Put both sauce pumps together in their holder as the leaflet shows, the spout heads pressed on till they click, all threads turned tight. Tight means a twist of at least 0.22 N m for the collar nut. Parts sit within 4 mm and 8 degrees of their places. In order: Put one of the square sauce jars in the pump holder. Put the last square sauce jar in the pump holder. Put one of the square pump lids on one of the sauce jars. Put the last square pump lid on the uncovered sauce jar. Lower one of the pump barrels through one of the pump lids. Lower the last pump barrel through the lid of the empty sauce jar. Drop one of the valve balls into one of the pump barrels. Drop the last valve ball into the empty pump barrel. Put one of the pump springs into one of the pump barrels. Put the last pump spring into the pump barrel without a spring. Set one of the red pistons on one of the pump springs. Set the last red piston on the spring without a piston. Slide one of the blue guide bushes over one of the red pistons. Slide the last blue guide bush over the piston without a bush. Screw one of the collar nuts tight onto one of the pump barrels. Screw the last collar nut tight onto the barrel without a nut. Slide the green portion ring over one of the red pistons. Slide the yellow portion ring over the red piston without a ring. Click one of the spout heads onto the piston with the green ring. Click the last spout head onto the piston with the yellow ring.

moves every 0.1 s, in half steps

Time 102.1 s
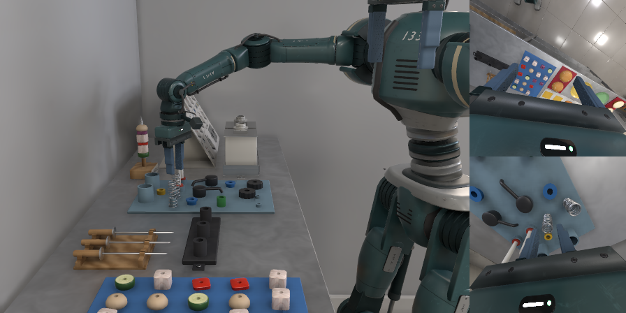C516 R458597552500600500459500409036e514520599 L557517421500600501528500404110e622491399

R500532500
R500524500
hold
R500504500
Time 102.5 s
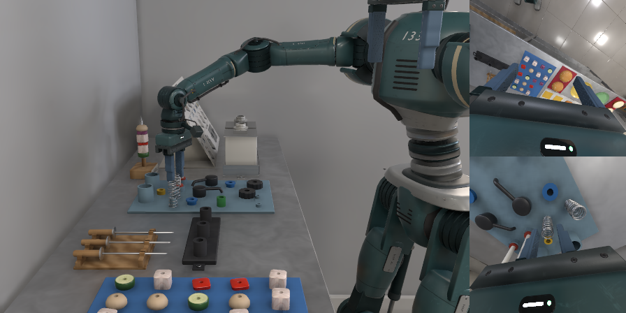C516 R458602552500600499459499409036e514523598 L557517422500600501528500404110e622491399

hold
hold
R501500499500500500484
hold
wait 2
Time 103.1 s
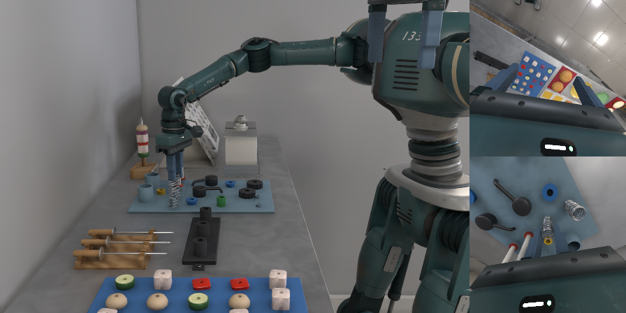C516 R458602552500600499459499409023e514523598 L557517422500600501528500404110e622491399

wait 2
R500492500
R500478500
R501462501
R504452504
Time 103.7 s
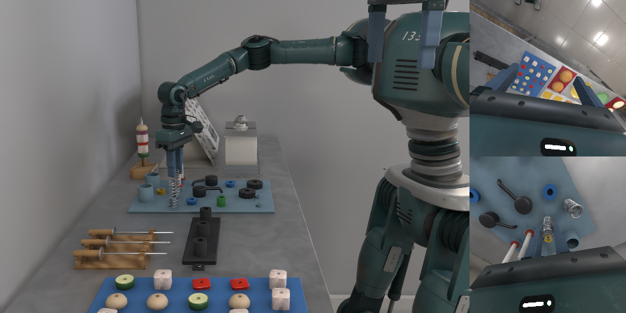C516 R458598552500600499459499409023e514521599 L557517422500600501528500404110e622491399

R518450519
R534448540
R545450561
R550452576e537462585
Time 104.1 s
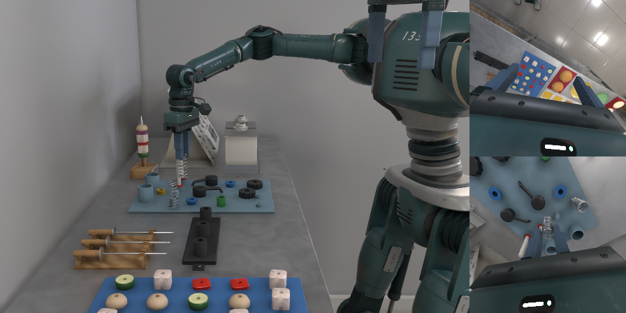C516 R464587560499600500459499409023e518514611 L557517421500600501528501404110e622491399

R547456584e546472588
R541458590e550484584
R537460594e555492580
R533462598e559492573
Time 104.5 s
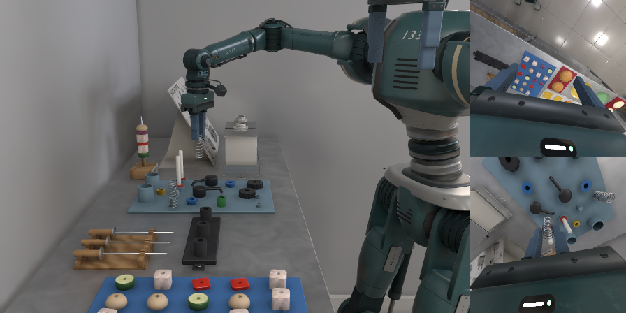C516 R473578578499600500459499409023e529510629 L557517422501600501528500404110e623491399

R528460599
R527462597
R524462597
R525464599
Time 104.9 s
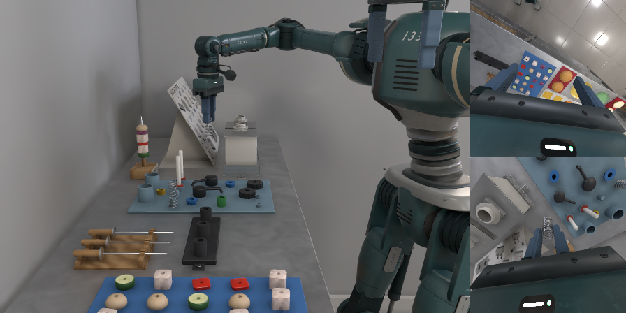C516 R479570598499600500459499409023e542511642 L557516422500600501528501404110e622491399

R525462599501502499500
R528464599
R533466598
R537466596
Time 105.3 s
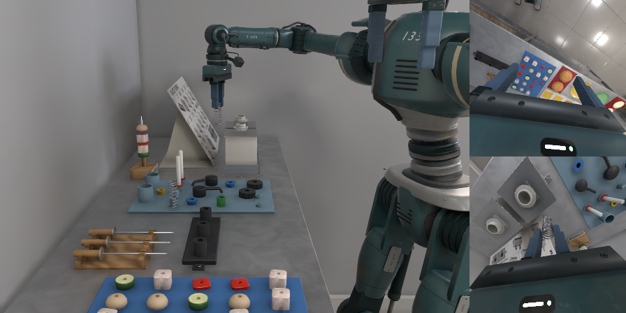C516 R485562619499600500458500409023e554515650 L557517422500600501528501404110e622491399

R541470592
R547474590
R548482576
R543494558
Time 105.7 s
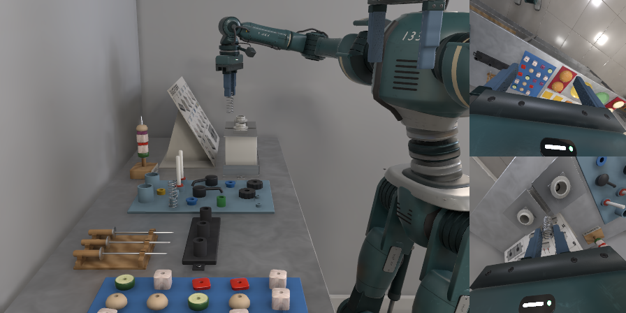C516 R494557637499600500458500409023e566520655 L557517422500600501528501404110e622491399

R531508537
R518518519
R507518507
hold
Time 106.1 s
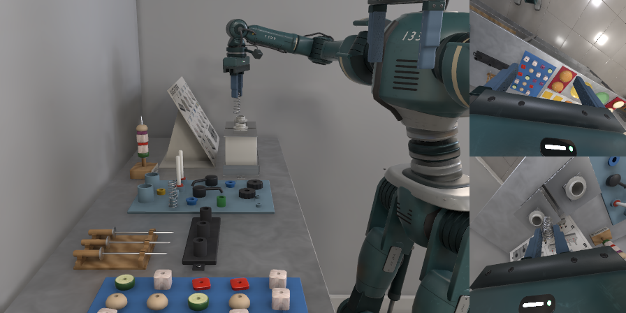C516 R499559642499600500458500409023e571523657 L557517422500600501528500404110e622491399

hold
hold
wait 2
R504500507504500499500
R508502514508500500500
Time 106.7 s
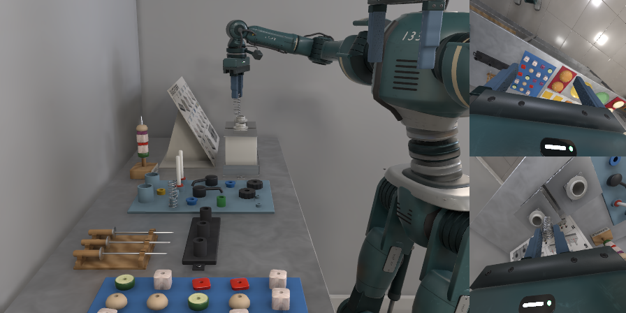C516 R499560643500600502458501409023e572523657 L557517422500600501528500404110e622491399

R512504519514500501500
R512506522517500501500
R510508520516500499500
R507512513513498499500
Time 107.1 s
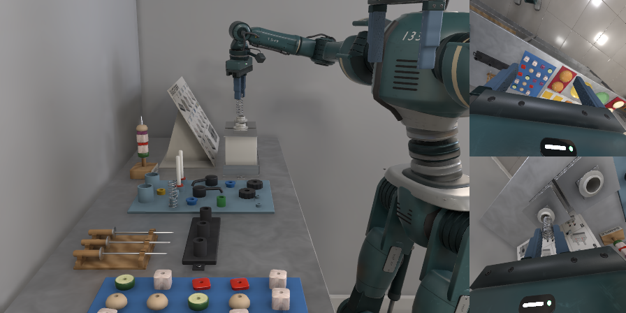C516 R501561647499599512458511410023e574524657 L557517422500600501528500404110e622491399

R504514507
R501514501503500500500
R502510496
R500504492
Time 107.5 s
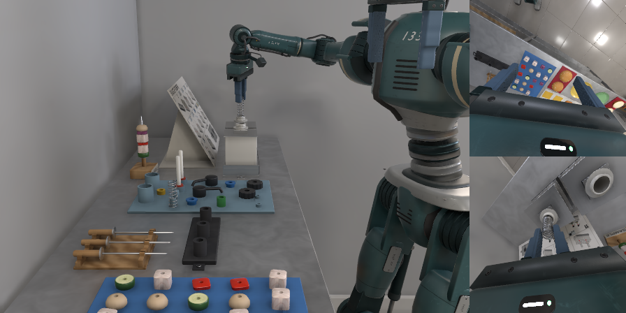C516 R502563648499599516458514410023e574524657 L557517422500600501528500404110e622491399

R500504497492500500500
R500506506482500501500
R499508514476500500500e511514500
R499508514479500500500
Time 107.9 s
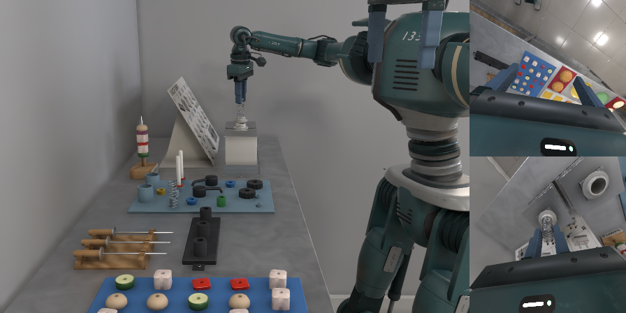C516 R502564648499600507459506409023e576526657 L557517422500600501528500404110e622491399

R500506508
R500504503497500500500
hold
hold
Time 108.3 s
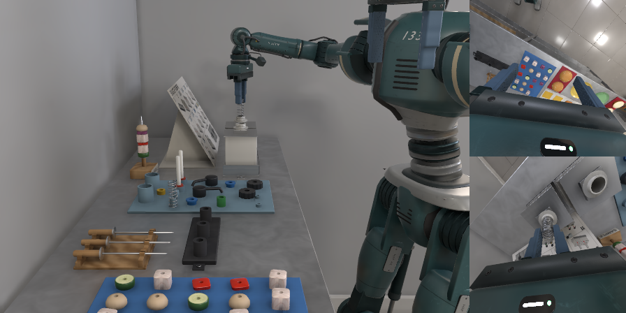C516 R502565650499600500459500409023e576526657 L557517421500600501528500404110e622491399

R500516500
R501534499
R503546500
R501548501
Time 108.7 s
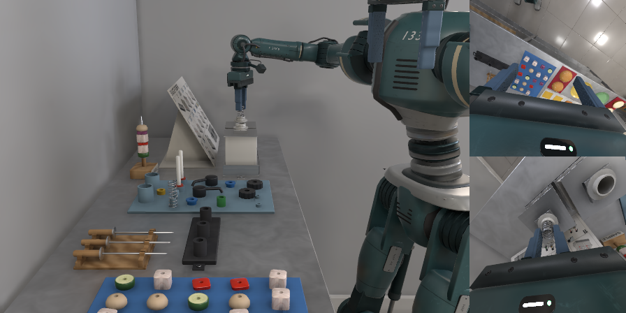C516 R502572650499600500459500409023e577527658 L557517422500600501528500404110e622491399

R500536500
R500522500
hold
R500504500
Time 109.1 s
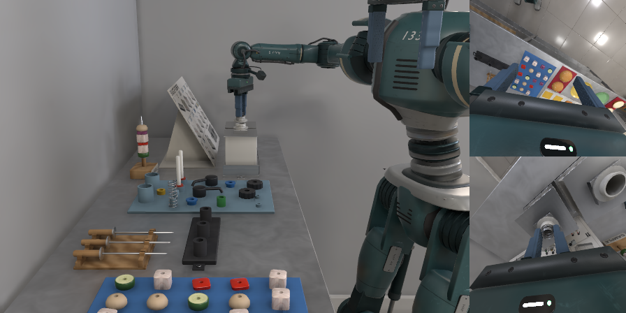C516 R502577650499600500459500409023e578527658 L557517422500600501528500404110e622491399

hold
hold
R500498500500502500515
hold
R500500500
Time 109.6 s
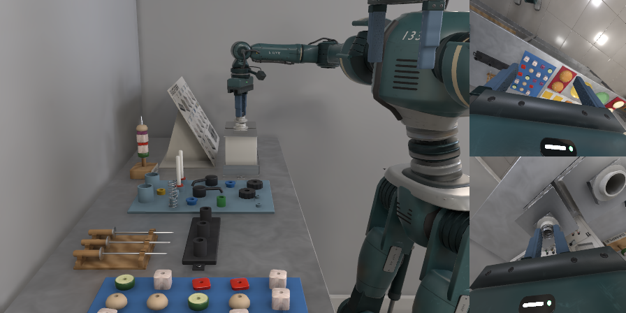C516 R502577650499600500458500409023e578527658 L557517422500600501528500404110e622491399

hold
hold
hold
R499498499
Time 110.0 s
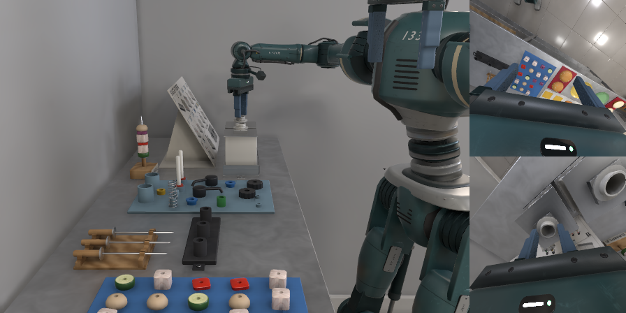C516 R502577650499600500458500409038e578527658 L557517422500600501528500404110e622491399

R497488494
R494478484
R483476458
R473482432
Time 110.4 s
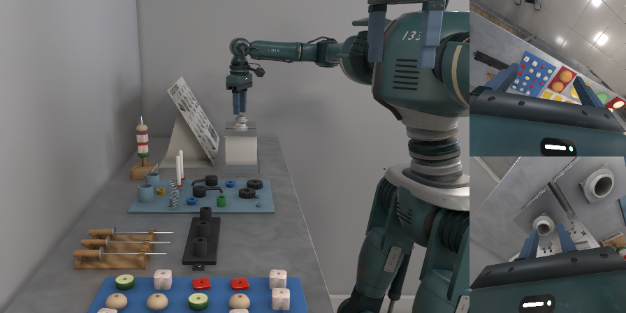C516 R500573646499600500458500409038e576526657 L557516422500600501528500404110e622491399

R466490412
R462498402
R461504398
R462506399
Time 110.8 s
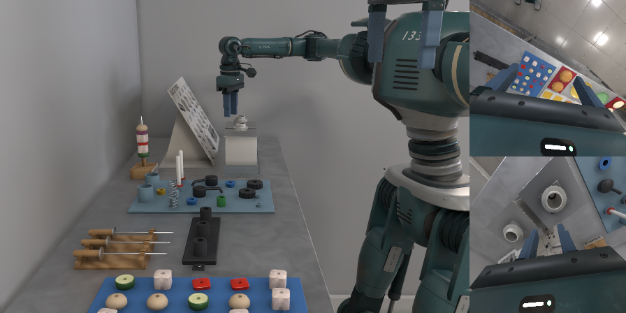C516 R493573626500600500458500409038e563520654 L557517422500600501528500404110e622491399

R462508399e431464466
R462510399e429460462
R461512398
R462516399
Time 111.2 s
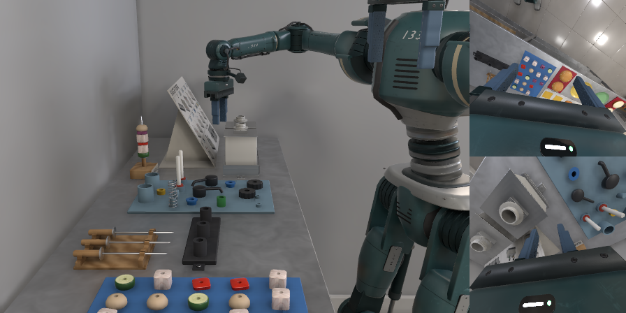C516 R485575605500600500458500409038e548512646 L557517422500600500528500404110e622491399

R460516401
R460516401
R462516399
R462518399
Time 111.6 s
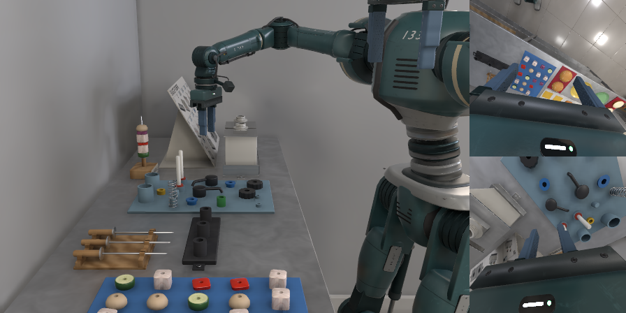C516 R477578584500600500458500409038e533509633 L557517422500600501528500404110e622491399

R460518401
R460520401e446496414
R460520401
R460520401
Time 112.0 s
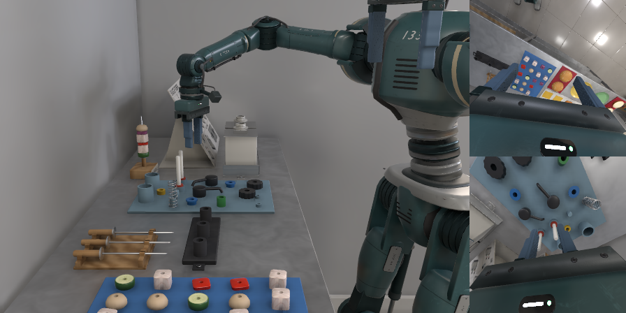C516 R468583563500600500458500409038e521509615 L557517422500600500528500404110e622491399

R462524402
R463526404
R468526415
R473526429
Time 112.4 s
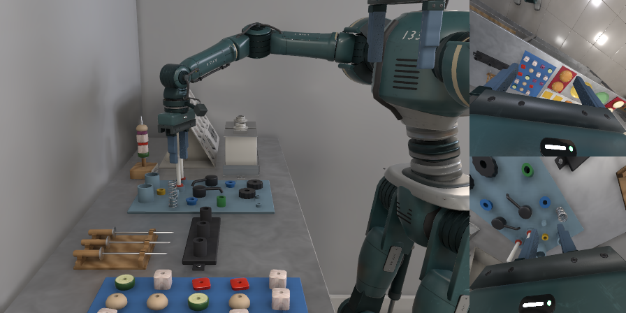C516 R461588543501600500458500409038e513514595 L557517421500600501528500404110e622491399

R479524454
R488522475
R495512491
hold
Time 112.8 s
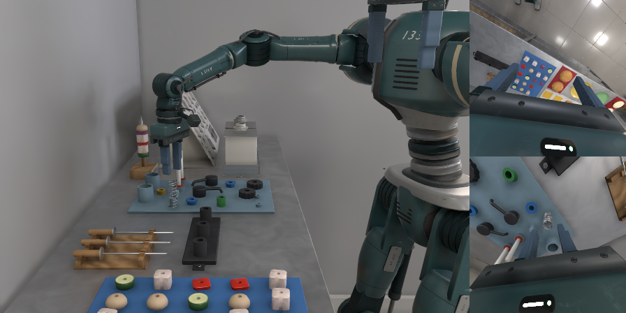C516 R459592537500600499458500409038e512518587 L557517421500600501528500404110e622491399

hold
R500500500
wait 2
R500512500501498499500
R500526500503498500500
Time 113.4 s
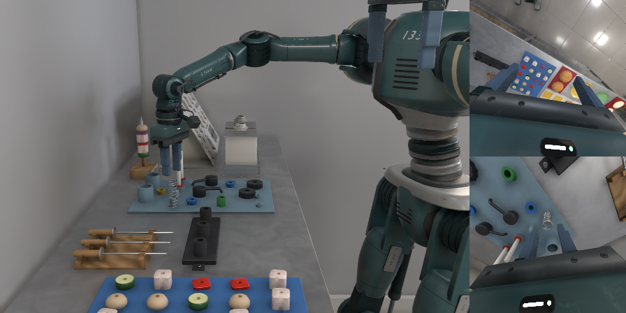C516 R458594536500600500458500409038e512518586 L557517422500600501528500404110e622491399

R500538500
R499540501
R499532501
R501524501
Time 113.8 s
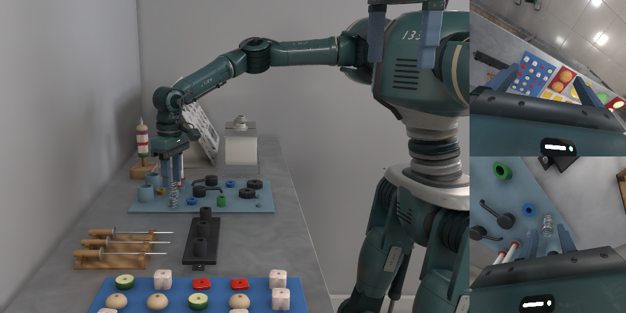C516 R458601537500600501458501409038e512522584 L557517422500600501528500404110e622491399

R500514500
R500506500
hold
hold
R500500500500500500482
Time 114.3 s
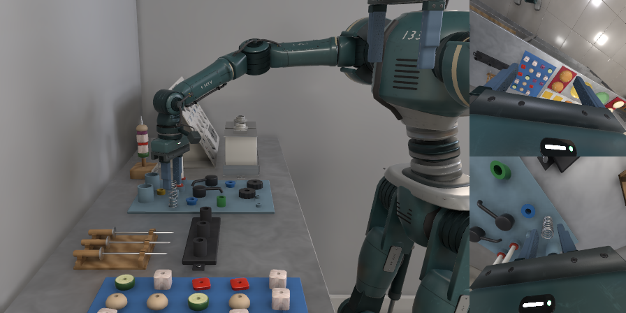C516 R458602537500600500459500409038e512523584 L557517422500600501528500404110e622491399

hold
hold
hold
R500498500
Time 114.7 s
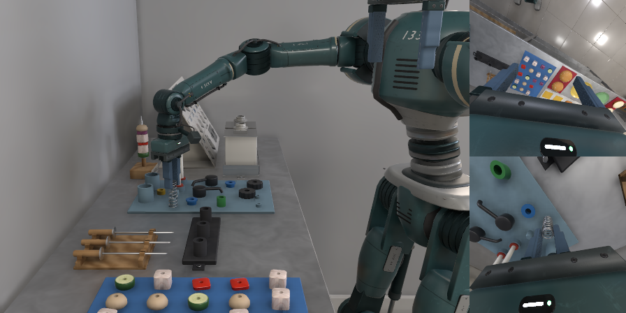C516 R458602537500600500458500409023e512523584 L557517422500600501528500404110e622491399

R500484500
R500470500500500500496
R503456503
R507450510
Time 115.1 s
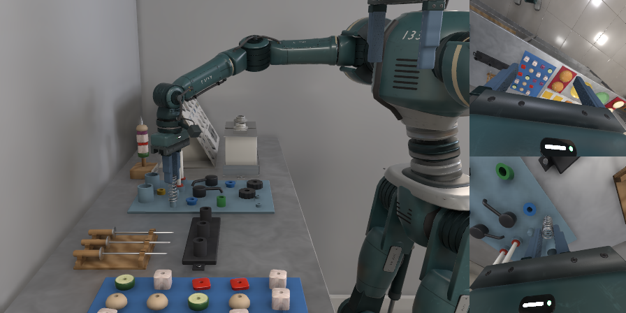C516 R459597537500600501459500409023e512520586 L557517422500600501528500404110e622491399

R516446532
R529446552
R538448571e520452590
R543452580e528454593
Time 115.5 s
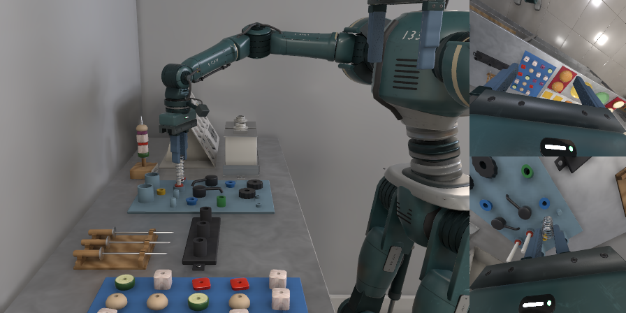C516 R464586546499600501459500409023e515512600 L557517422500600501528501404110e622491399

R546454586
R547456587500500497500
R547458587
R547458587
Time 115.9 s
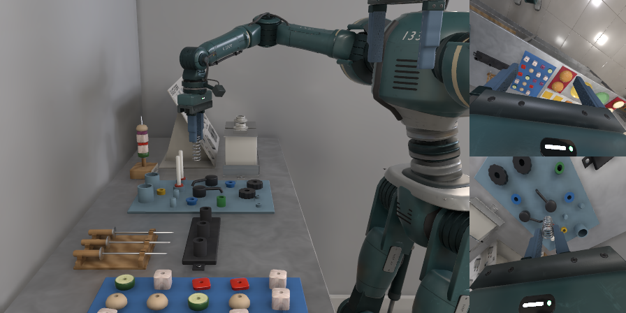C516 R473576564500600501459500409023e523506619 L557517422500600501528501404110e622491399

R546458588
R546460588
R547460587
R547460587
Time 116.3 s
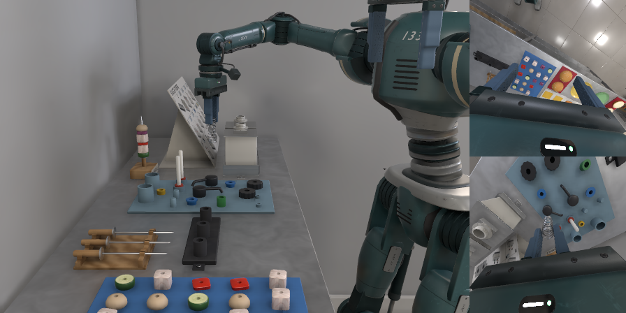C516 R481569580500600501459500409023e536506636 L557517422500600501528501404110e622491399

R546460588
R546462588
R546466588
R543472583
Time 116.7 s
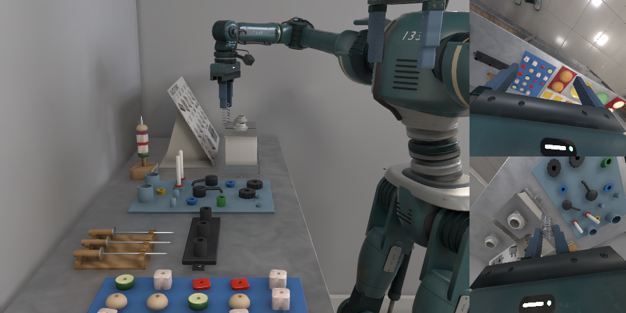C516 R492560600499600501459500409023e551511648 L557517422500600501528501404110e622491399

R537486570
R526498552
R516510532
R508516514
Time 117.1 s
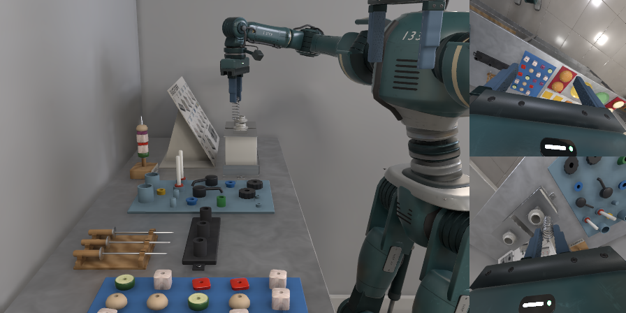C516 R498558612500600501459501409023e561517653 L557517422500600501528500404110e622491399

R501514504
hold
hold
hold
hold
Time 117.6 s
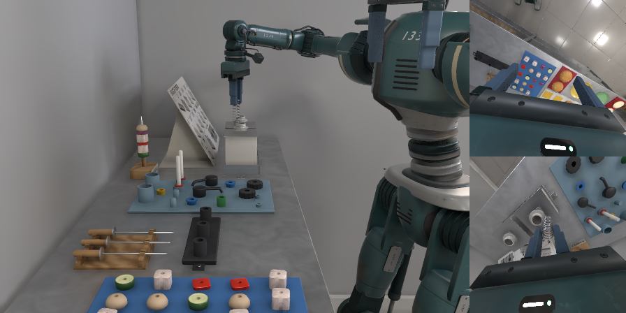C516 R498560612500600501459501409023e561517653 L557517422500600501528500404110e622491399

R502502509496500496500
R506502519493500493500
R507502529489500488500
R507504531488500487500
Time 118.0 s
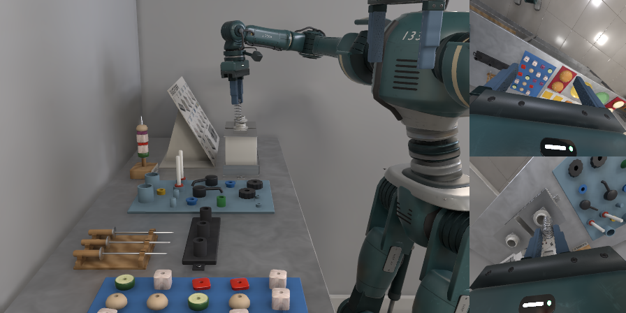C516 R500561616506600495459498409023e562518654 L557517422500600501528500404110e622491399

R507508529489500488500
R506512522492500491500
R504514510
R500514503499500499500
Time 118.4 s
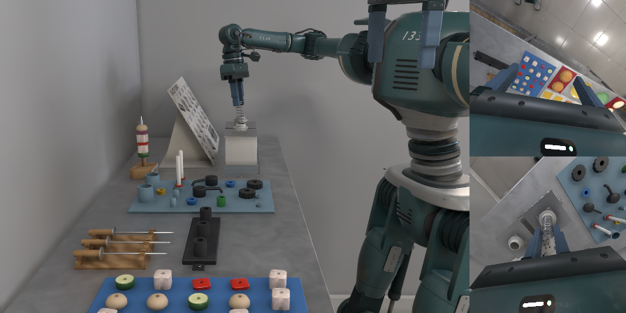C516 R501563620511599490459496409023e564519655 L557517422500600501528500404110e622491399

R497510503
R496506504
R499504501505500506500
R504504496511500512500
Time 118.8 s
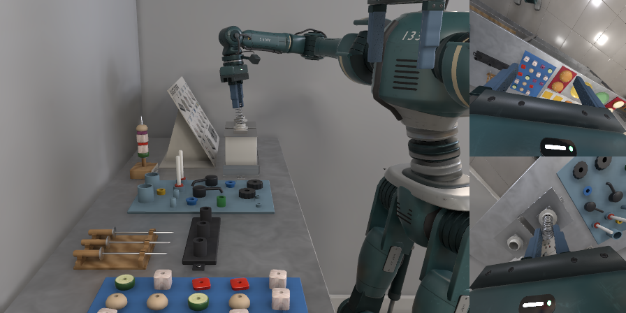C516 R500565620509599493459497409023e564519655 L557517422500600501528500404110e622491399

R509506492515500516500
R510508491513500518500
hold
hold
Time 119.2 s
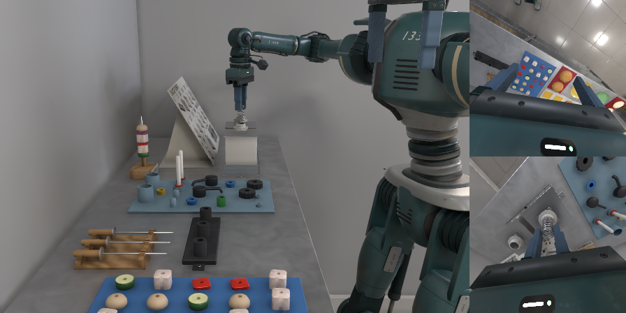C516 R502566619500600500459500409023e568522656 L557517422500600501528500404110e622491399

hold
R500516500501500499500
R500534500503500500500
R500546500
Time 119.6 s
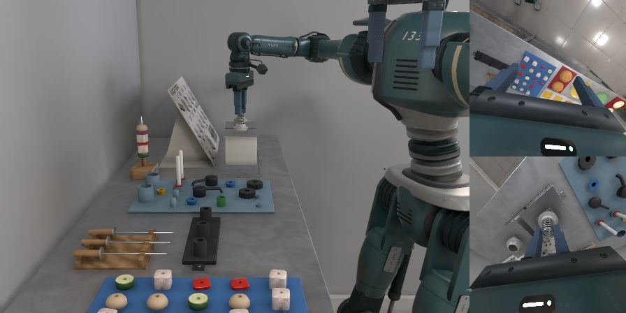C516 R502570619500600501459501409023e568522656 L557517422500600501528500404110e622491399

R501546501
R501536501
R501522499
hold
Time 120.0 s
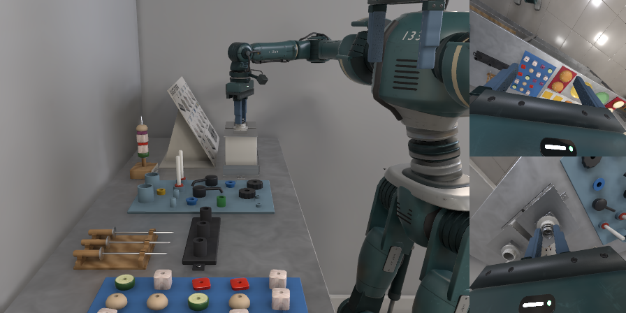C516 R502577619500600501459501409023e568522656 L557517422500600501528500404110e622491399

R500502500
hold
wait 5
R500500500500500500515
hold
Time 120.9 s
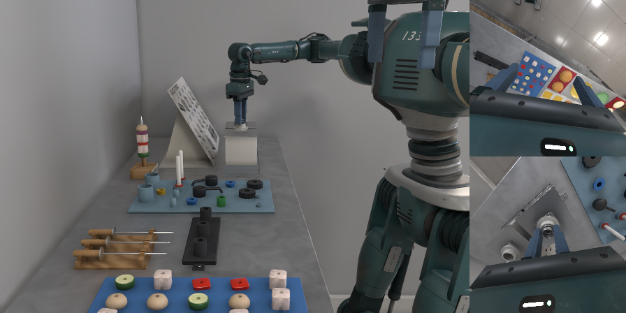C516 R502577619500600501459501409024e568522656 L557517422500600501528500404110e622491399

hold
hold
R497492500
R493480495
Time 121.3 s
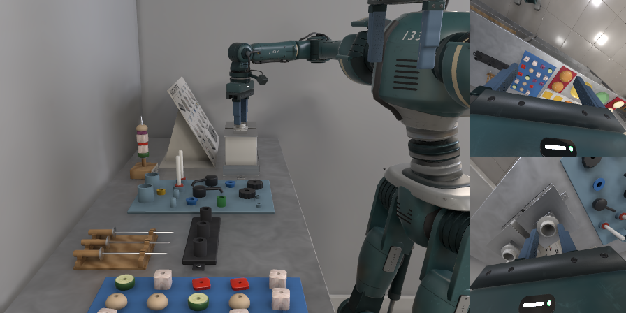C516 R502577619500600501459501409038e568522656 L557517422500600501528500404110e622491399

R477474481501500501500
R452482460503500503500
R430494445503500506500e422452465 Le500498500
R416506435503500506500e411446454
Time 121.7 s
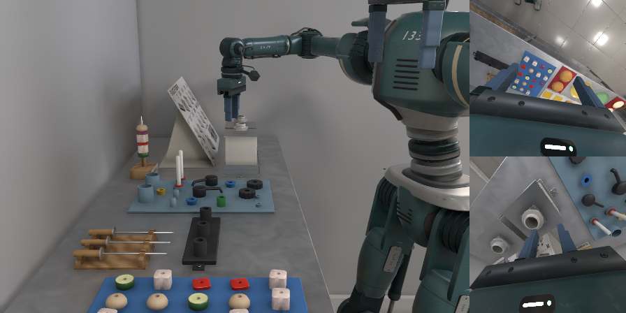C516 R493573612498600502459501409038e558516652 L557516422500600501528500404110e622491399

R411508432502500509500
R410516428503500506500
R408518429501500507500
R410522428501500507500
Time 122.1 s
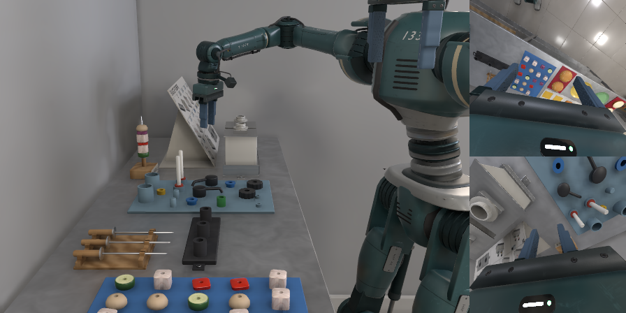C516 R474576597494600504459501409038e539508639 L557517422500600501528500404110e622491399

R415524434502500509500
R425526442
R445528458503500506500
R466528474
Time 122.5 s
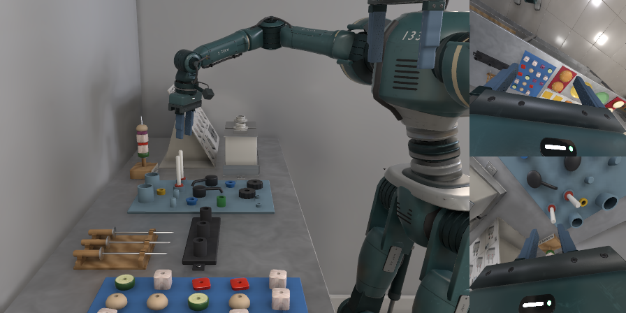C516 R460580586491599505458501409038e525509624 L557517421500600501528500404110e623491399

R485520489
R494510497
hold
hold
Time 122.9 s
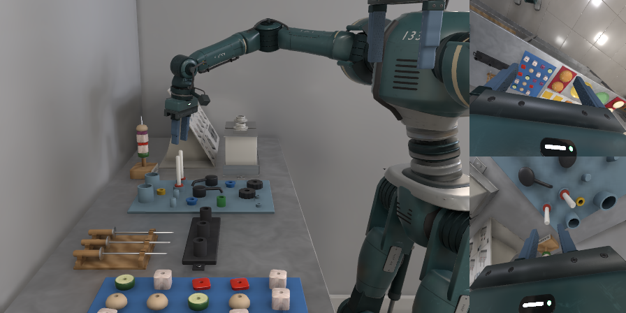C516 R457584584489599506459501409038e524510621 L557517422500600501528500404110e622491399

hold
hold
R500512500499500501488e500498500
R500524500
R501532499
